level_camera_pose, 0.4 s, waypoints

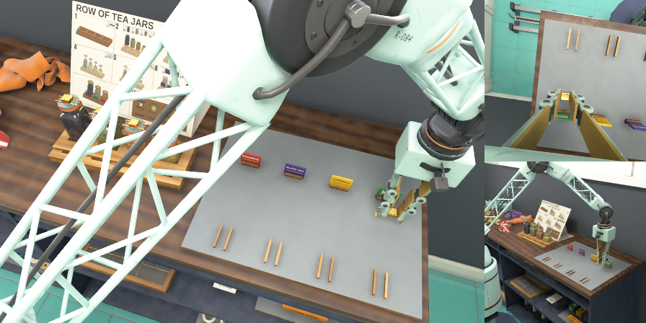R 393 745 459, 0 100 0, -96 0 28, 22. Base. Camera 1656, 3 78 62, 100 -4 0
R598686365500600500404500528022 B500500500

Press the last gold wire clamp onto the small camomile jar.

R564677377500600500404500527013
